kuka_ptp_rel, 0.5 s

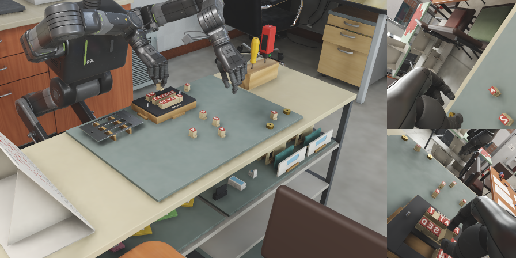R joints 136 11 -98 125 71 -86 112, 424 43 108, 14 2 -99, 99 8 14, 6, tips 15 32 124, 16 60 125, 7 45 62, -10 43 56, -22 42 51. L joints 132 23 -106 75 85 -67 34, 684 117 166, 6 20 -98, -96 29 0, 15, tips 15 -26 124, 15 -68 125, 6 -43 74, -10 -41 66, -22 -39 59. Torso joints 124. Base. Camera 1498 -897 793, -59 62 -52, 70 71 4

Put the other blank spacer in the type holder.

R: PTP_REL {A1 -1.65, A2 -3.80, A3 -2.09, A4 1.74, A5 -1.58, A6 -2.45, A7 8.05}
R: GRIP(0.0)
L: PTP_REL {A1 0.46, A2 0.03, A3 -0.32, A4 0.15, A5 0.32, A6 0.11, A7 0.04}
L: GRIP(14.8)
SET_torso({t1 -0.9})
